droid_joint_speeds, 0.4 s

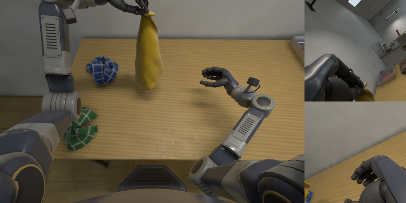R joints -20 12 62 92 62 -77 -3, 515 -226 966, 31 88 -35, 95 -32 4, 39, tips 15 19 124, 21 74 125, 4 74 125, -12 75 122, -27 77 109. L joints 14 57 -14 76 92 -83 -48, 555 25 1230, 14 -73 -67, -12 65 -75, 0, tips 15 -39 125, 22 -50 126, 5 -49 126, -13 -47 122, -28 -49 109. Torso joints 635. Base. Head 0 60. Camera 100 0 1479, 49 0 -87, 0 -100 0

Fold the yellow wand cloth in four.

[0.00, 0.00, 0.00, 0.00, 0.00, 0.00, 0.00, 0.59, 0.000, 0.000, 0.000, 0.000, 0.000, 0.000, 0.000, 0.000, 0.000, 0.000, 0.000, 0.000, 0.000, 0.000, 0.000, 0.00, 0.00, 0.00, 0.00, 0.00, 0.00, 0.00, 1.00, 0.000, 0.000, 0.000, 0.000, 0.000, 0.000, 0.000, 0.000, 0.000, 0.000, 0.000, 0.000, 0.000, 0.000, 0.000, 0.000, 0.000, 0.000, 0.000, 0.00, 0.00]
